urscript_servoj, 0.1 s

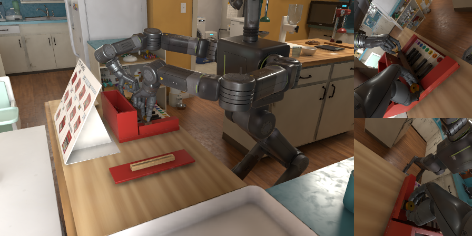R joints 105 40 -106 71 127 -105 -140, 482 -260 955, 11 11 -99, -97 20 -9, 22, tips 15 27 124, 24 64 126, 6 64 125, -10 40 66, -21 39 60. L joints 95 23 -89 90 102 -60 -34, 483 -24 954, 15 7 -99, 10 99 9, 21, tips 15 -29 125, 24 -65 126, 7 -66 126, -10 -40 66, -21 -39 60. Torso joints 262. Base. Camera 835 928 1416, -41 -81 -42, -89 45 1
servoj([1.8261, 0.6947, -1.8429, 1.2313, 2.2166, -1.8240, -2.4388]) # right
rq_move(195) # right
set_thumb([0.015, 0.027, 0.124]) # right
set_index([0.024, 0.064, 0.126]) # right
set_middle([0.006, 0.064, 0.125]) # right
set_ring([-0.010, 0.040, 0.066]) # right
set_little([-0.021, 0.039, 0.060]) # right
servoj([1.6655, 0.4063, -1.5513, 1.5712, 1.7737, -1.0528, -0.6010]) # left
rq_move(198) # left
set_thumb([0.015, -0.029, 0.125]) # left
set_index([0.024, -0.065, 0.126]) # left
set_middle([0.007, -0.066, 0.126]) # left
set_ring([-0.010, -0.040, 0.066]) # left
set_little([-0.021, -0.039, 0.060]) # left
set_torso([0.262])
set_base([0.000, 0.000, 0.0000])

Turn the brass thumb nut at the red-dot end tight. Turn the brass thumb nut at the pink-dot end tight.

servoj([1.8433, 0.7835, -1.8555, 1.3047, 2.2913, -1.6569, -2.1370]) # right
rq_move(244) # right
set_thumb([0.017, 0.049, 0.117]) # right
set_index([0.022, 0.054, 0.122]) # right
set_middle([0.006, 0.055, 0.121]) # right
set_ring([-0.010, 0.040, 0.063]) # right
set_little([-0.021, 0.039, 0.057]) # right
servoj([1.6255, 0.3465, -1.4921, 1.4159, 1.9487, -1.2268, -1.0695]) # left
rq_move(248) # left
set_thumb([0.017, -0.051, 0.116]) # left
set_index([0.022, -0.052, 0.122]) # left
set_middle([0.005, -0.054, 0.120]) # left
set_ring([-0.010, -0.040, 0.063]) # left
set_little([-0.021, -0.040, 0.057]) # left
set_base([0.000, 0.000, 0.0002])
